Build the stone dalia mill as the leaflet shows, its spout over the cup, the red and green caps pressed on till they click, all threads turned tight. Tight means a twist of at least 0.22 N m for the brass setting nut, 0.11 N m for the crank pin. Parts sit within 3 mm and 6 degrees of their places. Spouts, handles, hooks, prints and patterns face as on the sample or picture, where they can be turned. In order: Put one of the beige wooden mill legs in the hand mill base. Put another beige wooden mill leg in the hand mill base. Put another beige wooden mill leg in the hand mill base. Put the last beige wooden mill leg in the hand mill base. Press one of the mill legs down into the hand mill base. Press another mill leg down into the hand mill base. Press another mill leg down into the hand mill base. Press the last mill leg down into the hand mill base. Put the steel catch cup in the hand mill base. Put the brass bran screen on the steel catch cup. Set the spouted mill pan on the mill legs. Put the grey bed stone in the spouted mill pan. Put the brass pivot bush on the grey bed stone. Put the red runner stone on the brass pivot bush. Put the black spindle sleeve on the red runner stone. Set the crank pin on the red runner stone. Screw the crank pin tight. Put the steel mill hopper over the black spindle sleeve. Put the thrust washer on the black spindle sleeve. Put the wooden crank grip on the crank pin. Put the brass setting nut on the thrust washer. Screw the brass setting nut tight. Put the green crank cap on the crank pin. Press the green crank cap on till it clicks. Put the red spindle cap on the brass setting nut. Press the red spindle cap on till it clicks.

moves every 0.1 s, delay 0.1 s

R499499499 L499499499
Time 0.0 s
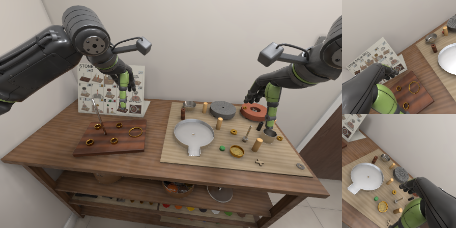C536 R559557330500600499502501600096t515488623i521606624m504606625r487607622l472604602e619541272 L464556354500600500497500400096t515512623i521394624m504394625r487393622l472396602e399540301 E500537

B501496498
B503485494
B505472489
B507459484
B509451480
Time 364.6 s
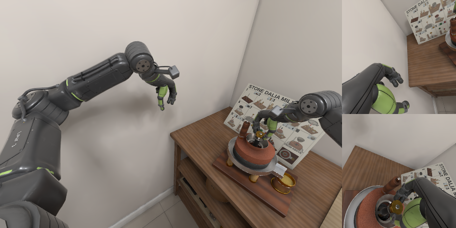C536 R588599353499600498487501599027t515524625i524565626m507567625r490541562l479540556e607568257 L496573371500600500443500418040t515481625i524426625m506426625r490460566l478461559e413552329 E528536

Rt500504499m500498499
Rt500503499
Ri500499500l500500501
R501500498500503500500m500499500r500500501
R501499498500511500500m500498500e501497499
R501499498500521500500t501506499
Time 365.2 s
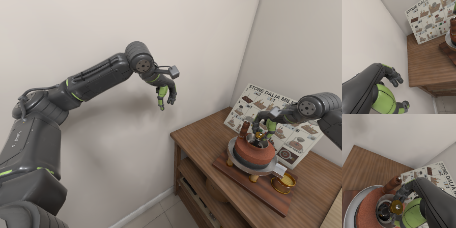C536 R588599353499600499493501600027t514524624i524565626m507567625r490540563l479540557e608567257 L496573371500600500443500418040t515481625i524426625m506426625r490460566l478461559e413552329 E528536

R501499499501531500500r500500499
R501499499501537500500t501505499l500500499
R501499499500539500500t501504500
R501499499500539500500t501503500
R501499499500539500500r500500501l501500501e481493519
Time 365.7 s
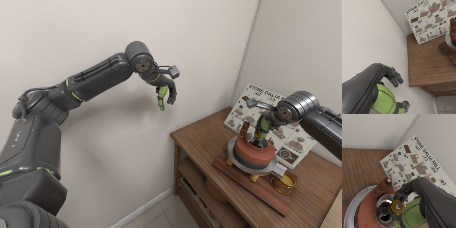C536 R589599353498600500555501583027t514524625i524565626m507567626r490540562l478540556e604566262 L496573371500600500443500418040t515481625i524426625m506426625r490460566l478461559e414552329 E528536

R500499498500539500500m500498499
R500499498500539500500t501503499
R500499498500539500500r500500501l500500501
R500499498500539499500t501502500
R500499498500535499500t501503500
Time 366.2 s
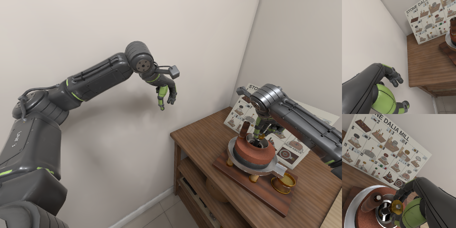C536 R589599353498600500595502532027t514524624i524565626m507567625r490540563l479540557e593563271 L496572371500600500443500418040t515481625i524426625m506426625r490460566l478461559e414552329 E528536

R500499497501527500500t501506499i499498499m499497499
R500499497501518500500t501504499r500500499l500500499
R500499497500508500500
hold
Rt500507499i500497499m500496499
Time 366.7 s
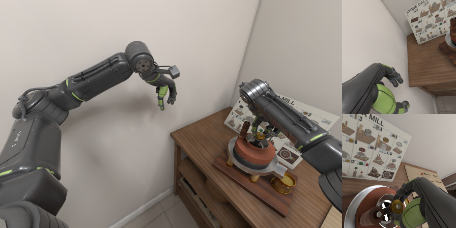C536 R589599352499600501600501496027t516524624i524566626m506567625r490540563l478539557e581561278 L496572370500600500443500418040t515481625i524426625m506426625r490460566l478461559e414552329 E528536

Rt500510498i500496499m500495499r500501498l500501498
Rt500505499i500498499m500497499r500500499l500500499
R500499498t500499500i499500500m500499500r500500501l500500501
R500499498499500500500t500497500i499502500m500502500
Rt500495500i500504500m500504500r500500501l500500501
R500499499500491500500t500490500i500512500m500510500r500500501
R501499499500472500500t500480500i500524499m500521499r500500502l500500501e530502484
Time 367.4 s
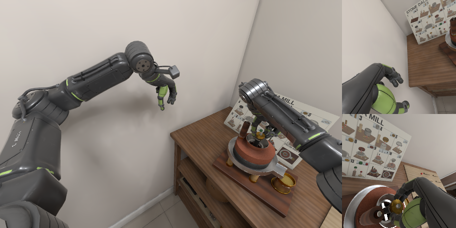C536 R589599353499600500600501498033t516521624i524569626m506570626r491541563l478540557e582562278 L496572370500600500443500418040t515481625i524426625m506426625r490460566l478461559e414552329 E528536

R502499498500456500500t500479500i500525499m500523499
R502499497500449501500t499485500i500516500l500500502
R501500498500452501500m500507500r500500501l501500501
R500499499500467500500l501499501
R499498499500484500500
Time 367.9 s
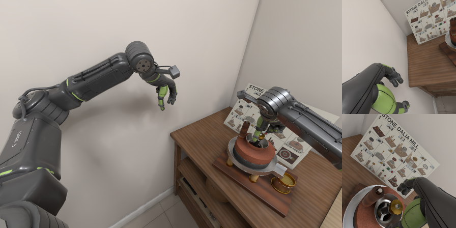C535 R589599353500600499573501569080t515499624i524595626m506594625r491541565l479540559e600565265 L496572371500600500443500418040t515481625i524426625m506426625r490460566l478461559e413552329 E528536

R499499499501494500500
hold
hold
R504499501500501501500
R512499510
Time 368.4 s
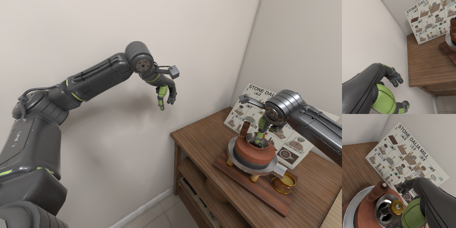C536 R589599353500600500566500575080t515499624i524595626m506594625r491540566l479539559e602565263 L496573371500600500443500418040t515481625i524426625m506426625r490460566l478461559e414552329 E528536

R515499518
R507499518
R498499515 L500499499
R500498513t501505501
R506499513t502507501
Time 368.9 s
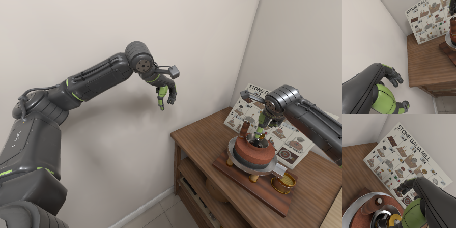C535 R593600361499600499567501575086t514494623i524595626m506594625r491540566l479539559e596564268 L496572371500600500443500418040t515481625i524426625m506426625r490460566l478461559e414552329 E528536

R512499510t501508501
R516499505t499510501
R518499498t497509501
R517499492t494507501
R515499486t492502500
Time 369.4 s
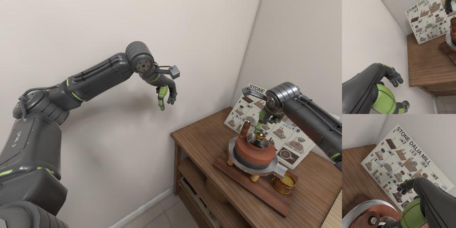C536 R598600365499600500567501574077t521502625i524595626m506594625r491540566l479539559e593562271 L496573371500600500443500418040t515481625i524426625m506426625r490460566l478461559e414552329 E528536

R510499483t491498500e515500488
R502500481t492494499
R495499483t497493499
R489500487t500492499
R486499492t502493499
